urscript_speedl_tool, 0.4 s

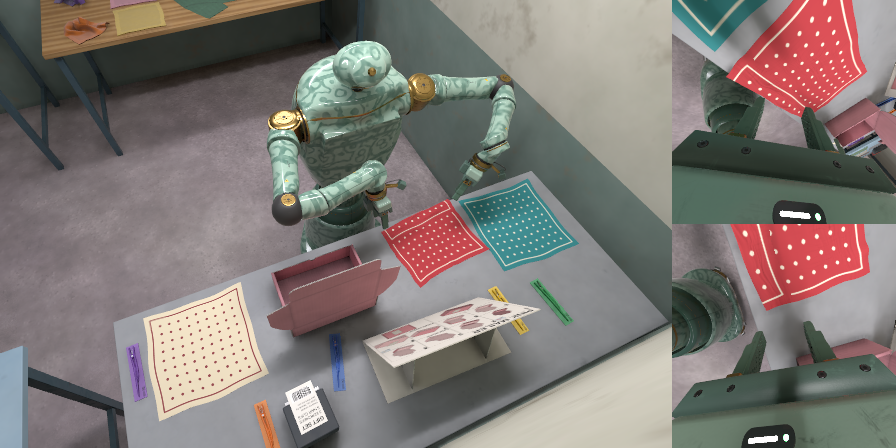R 164 1120 755, 20 97 -15, 39 -22 -89, 54. L 441 1107 860, -38 89 -25, -39 -40 -83, 53. Base. Camera 2039, 1 84 55, 100 -1 0

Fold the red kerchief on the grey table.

speedl(in_tool([0.005, 0.021, -0.009, 0.08, -0.03, 0.01]), a=5) # right
rq_move(130) # right
speedl(in_tool([0.024, 0.025, -0.009, 0.20, 0.02, 0.64]), a=5) # left
rq_move(126) # left
set_base([0.000, 0.000, 0.000])
